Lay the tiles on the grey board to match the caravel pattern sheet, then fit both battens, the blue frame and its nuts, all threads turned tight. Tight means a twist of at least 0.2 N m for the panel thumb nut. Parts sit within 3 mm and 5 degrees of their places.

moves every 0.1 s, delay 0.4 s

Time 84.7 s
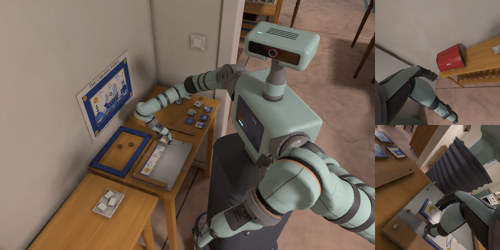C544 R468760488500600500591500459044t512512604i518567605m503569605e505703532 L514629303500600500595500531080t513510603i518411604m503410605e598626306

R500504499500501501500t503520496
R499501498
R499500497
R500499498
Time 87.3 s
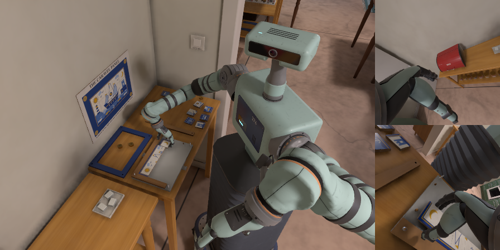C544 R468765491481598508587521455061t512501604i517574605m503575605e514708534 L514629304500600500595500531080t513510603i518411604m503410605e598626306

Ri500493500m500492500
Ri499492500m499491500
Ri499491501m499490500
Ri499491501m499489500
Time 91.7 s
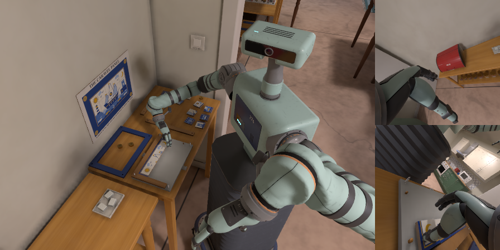C544 R473761486507598480532478408055t511505605i518573605m504573606e523708540 L514629304500600500595500531080t513510603i518411604m503410605e598626306

R499508502499500500500t500498500
R498503501
R495499501
R495498502
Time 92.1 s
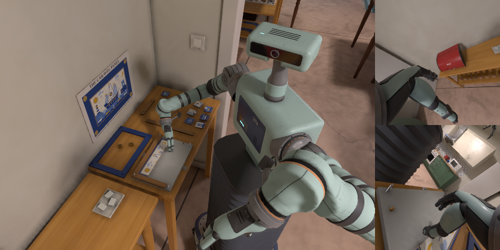C544 R476763480503598478514478403054t513507605i518573605m504573606e534712540 L515629303500600500595500531080t513510603i518411604m503410605e598626306

hold
Rt498499500
Rt497498500
Rt496498500
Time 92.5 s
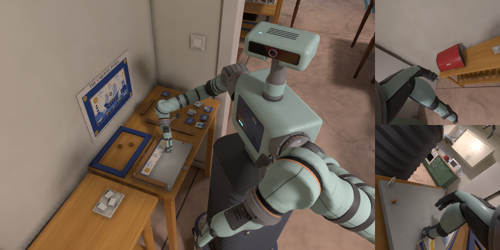C544 R474765481503597478514477404054t514506605i518573605m504573606e533713539 L514629303500600500595500531080t513510603i518411604m503410605e598626306

R501499500t496494500i500503500m500503500
R503499499t495493499
R504494499503500501500t495493499
R502486499510500502500t496494499
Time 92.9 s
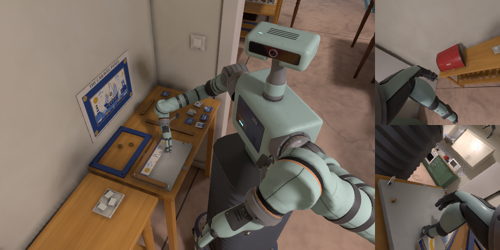C544 R474765481503597478513477404053t515507605i518573605m504573606e532713539 L514629303500600500595500531080t513510603i518411604m503410605e598626306

R501482501513501502500
R500482504512503501500
R499486516509509501500t500499500
R497490533506518500500t502502500e520487515
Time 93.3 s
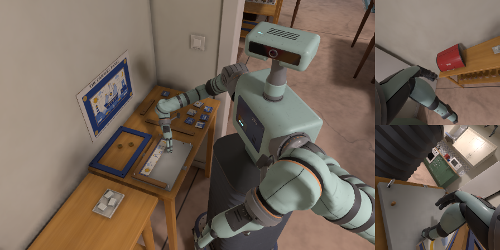C544 R475763481502598482513482403060t512503604i518575605m504576606e533712539 L514629303500600500595500531080t513510603i518411604m503410605e598626306

R497494547503526500500t502503501
R496498554501530500500
R496499556500531500500t501502500
R495499557500531500500e532494506
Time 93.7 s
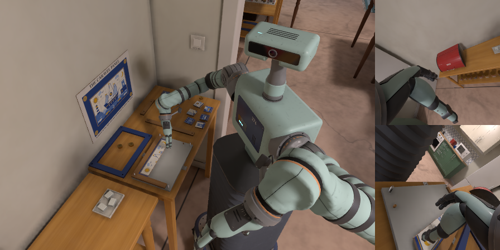C544 R474757487500600498503498400063t510500604i518576605m504576606e532706545 L514629303500600500595500531080t513510603i518411604m503410605e598626306

R495500557501531500500e529497502
R495500556501532500500
R495499556501532500500
R495500557501531500500
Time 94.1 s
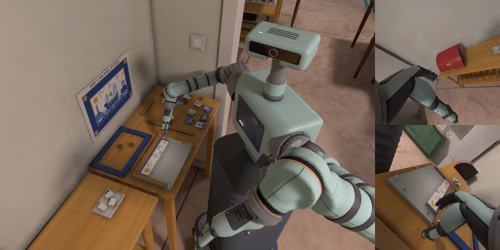C544 R472756510500600499459499409060t512503605i518576605m504576606e546701551 L515629304500600500595500531080t513510603i518411604m503410605e598626306

R495499557501532501500
R495499557501532501500
R495500556500532500500
R495500556501532500500e499502499
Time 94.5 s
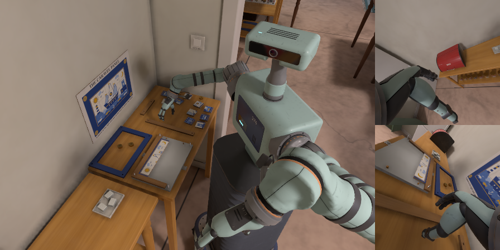C544 R470756534501600499422500438060t512503604i518576605m504576606e557699551 L514629304500600500595500531080t513510603i518411604m503410605e598626306

R495500556501531500500
R495501556501531500500
R496503546501526500500
R498505530501518500500
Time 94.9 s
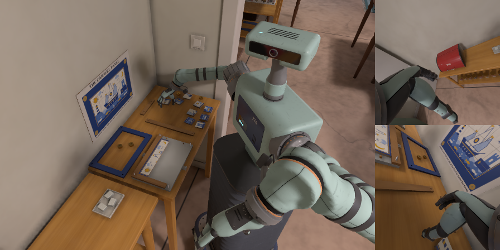C544 R468756559500600499402500481060t512503604i518576605m504576606e560697552 L515629304500600500595500531080t513510603i518411604m503410605e598626306

R499507516501510500500
R499510506
R500508501
R501503500
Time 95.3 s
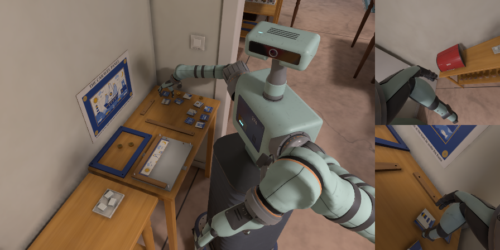C544 R466757581500600498402500522060t512503604i518576605m504576606e556698552 L514629304500600500595500531080t513510603i518411604m503410605e598626306

R500500499
hold
hold
R499505499501500500500
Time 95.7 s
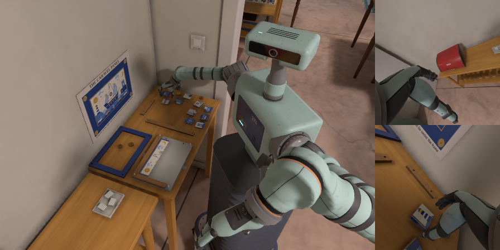C544 R466761584500600499404500527060t512503604i518576605m504576606e553700551 L514629304500600500595500531080t513510603i518411604m503410605e598626306

R497512499
R498514499
R500514499
R500511500
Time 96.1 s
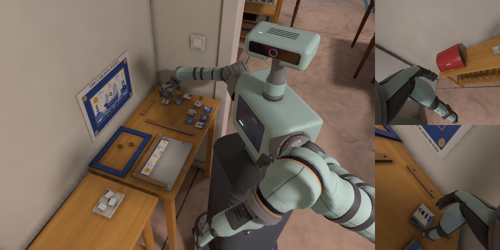C544 R466762583500600500404500527060t512503604i518576605m504576606e553700551 L515629304500600500595500531080t513510603i518411604m503410605e598626306

R500507500
R500503499
hold
hold
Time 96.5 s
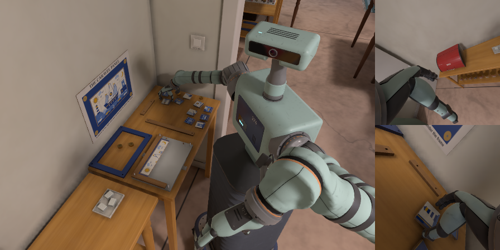C544 R465768583500600500404500527060t512503604i518576605m504576606e551703549 L514629304500600500595500531080t513510603i518411604m503410605e598626306

hold
Rt500503500i500497500m500497500
Rt500506500i500495500m500495500
Ri500495500
R501499500t500505500i500495500m500495500
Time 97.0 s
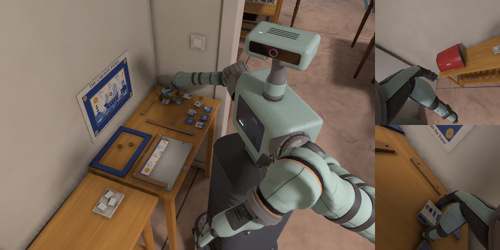C544 R465770583500600500404500527060t512503604i518576605m503576605e550704548 L515629304500600500595500531080t513510603i518411604m503410605e598626306

Rt500505500i500495500m500495500
Rt500505500i500499500m500495500
Rt500499500m500495500
Rt500503500i500497500m500499500
Rt501512499i500492499m500497499
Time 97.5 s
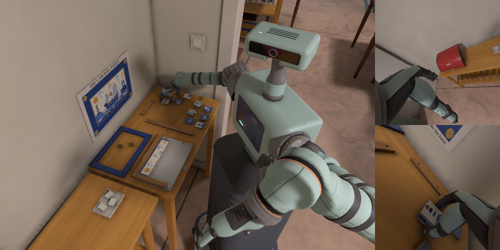C544 R465770583500600500404500527050t512509604i518570605m503572605e550704548 L514629304500600500595500531080t513510603i518411604m503410605e598626306

Rt501520497i500488499m500495499
R500497500t502522496i499487498m500494499
R500485500t502522496i499486498m500492499
R500473499
R501470494500495500500i500485498
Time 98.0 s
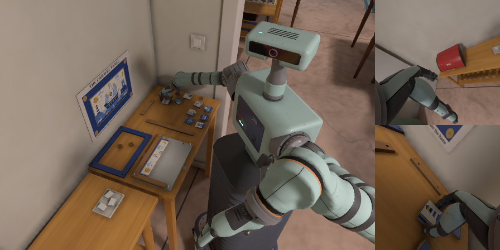C544 R465770583500600500404500527046t513510604i518568605m503569605e550704548 L514629304500600500595500531080t513510603i518411604m503410605e598626306

R500473488500489500500t501521496
R500481479500480500500e506493504
R500490471500473500500
R500496467500469500500
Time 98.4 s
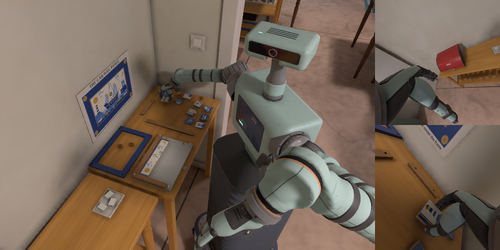C544 R465763583500600500404500526045t513511604i517568605m503569605e552701550 L514629304500600500595500531080t513510603i518411604m503410605e598626306

R500498466499467500500
R499499466499467500500
R499499466499467500500
R500499466499468499500
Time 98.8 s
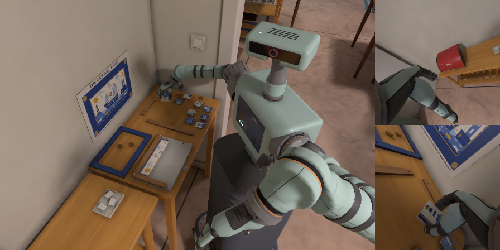C544 R465757574500600501400500500045t512511604i518568605m503569605e555698552 L515629304500600500595500531080t513510603i518411604m503410605e598626306

R500499466500468499500
R500499466500467500500
R499498465499467500500
R499498465499467499500
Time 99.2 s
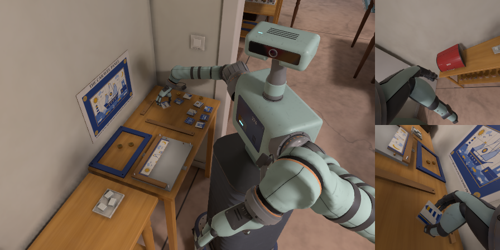C544 R465757558500600501415500447045t512511604i518568605m503569605e552698552 L514629304500600500595500531080t513510603i518411604m503410605e598626306

R500499466499467499500
R500499466499468500500
R499498466500468500500
R500498466500467499500
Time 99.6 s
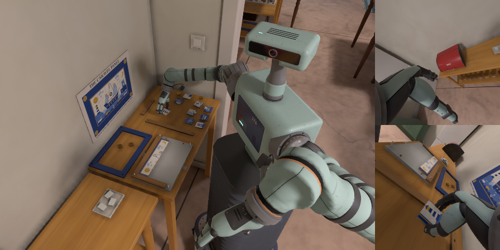C544 R464757543499600501450501413045t512511604i518568605m503569605e545699551 L514629304500600500595500531080t513510603i518411604m503410605e598626306

R500498466500467499500
R500498466499468500500
R500498466499468500500
R500498467500468499500e471505483
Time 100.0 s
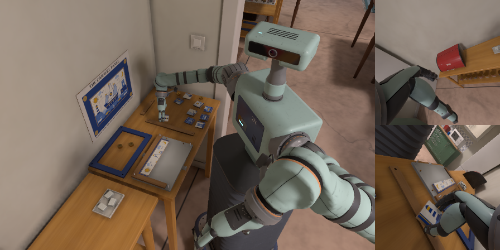C544 R464757528500600501497501400045t512511604i518568605m503569605e534699550 L514629304500600500595500531080t513510603i518411604m503410605e598626306

R500498466500468499500
R500499466500468500500
R500499466500468500500
R501498466500468500500
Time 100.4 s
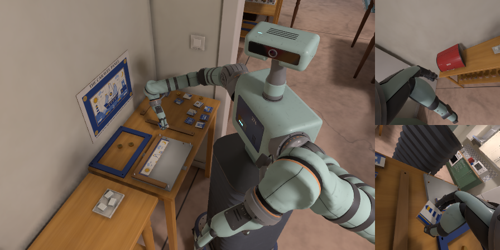C544 R464757515499600501539501408045t512511604i518568605m503569605e522700546 L514629304500600500595500531080t513510603i518411604m503410605e598626306

R501498467500469500500
R500498467500469500500
R500498466500468499500
R500498466500468499500e473495473
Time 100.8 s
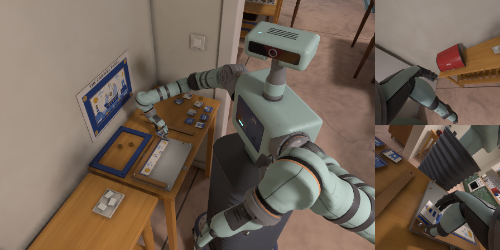C544 R463757498500600501582501443045t512511604i518568605m503569605e509702537 L514629304500600500595500531080t513510603i518411604m503410605e598626306

R501498467500469500500e473491473
R501498467499469500500e474489472
R500498467499468500500e475487469
R501499467500468500500e475486466
